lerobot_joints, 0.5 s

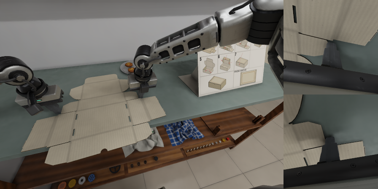R joints 114 24 -126 97 -82 57 -114, 496 -104 14, 22 2 -98, 3 -100 -1, 0. L joints 111 50 -122 102 -89 66 -125, 485 252 14, 18 2 -98, -8 100 0, 0. Torso joints 343. Base. Camera 121 -19 363, 72 -17 -67, -23 -97 0
{"right_j1.pos": 114.1, "right_j2.pos": 23.8, "right_j3.pos": -125.9, "right_j4.pos": 97.3, "right_j5.pos": -81.8, "right_j6.pos": 57.2, "right_j7.pos": -114.0, "right_grip.pos": 0, "left_j1.pos": 111.1, "left_j2.pos": 49.8, "left_j3.pos": -121.5, "left_j4.pos": 102.4, "left_j5.pos": -88.7, "left_j6.pos": 66.4, "left_j7.pos": -124.8, "left_grip.pos": 0, "t1.pos": 343.1, "forward.pos": 0.0, "left.pos": 0.0, "turn_left.pos": 0.0}

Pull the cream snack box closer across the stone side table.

{"right_j1.pos": 116.5, "right_j2.pos": 28.7, "right_j3.pos": -127.0, "right_j4.pos": 106.7, "right_j5.pos": -82.8, "right_j6.pos": 58.3, "right_j7.pos": -110.1, "right_grip.pos": 0, "left_j1.pos": 112.3, "left_j2.pos": 51.9, "left_j3.pos": -121.6, "left_j4.pos": 112.4, "left_j5.pos": -91.6, "left_j6.pos": 67.3, "left_j7.pos": -119.6, "left_grip.pos": 0, "t1.pos": 342.9, "forward.pos": -0.1, "left.pos": 0.0, "turn_left.pos": 0.0}
